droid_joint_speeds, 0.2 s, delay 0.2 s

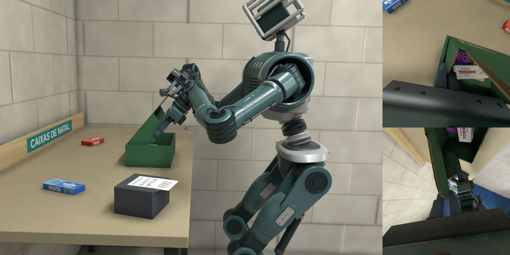R joints 41 32 -24 123 -104 71 127, 451 -45 273, 35 84 -41, -78 2 -63, 13. L joints 58 36 -65 122 -148 95 73, 488 115 133, 63 -1 -78, 4 -100 4, 3. Torso joints 348. Base. Camera 358 1391 388, 0 -98 -18, -100 -1 2

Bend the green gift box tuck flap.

[0.00, -0.02, -0.02, -0.01, -0.02, -0.01, 0.01, 0.88, 0.00, 0.00, 0.00, 0.00, 0.00, 0.00, 0.00, 0.96, 0.000, 0.000, 0.000, 0.00]
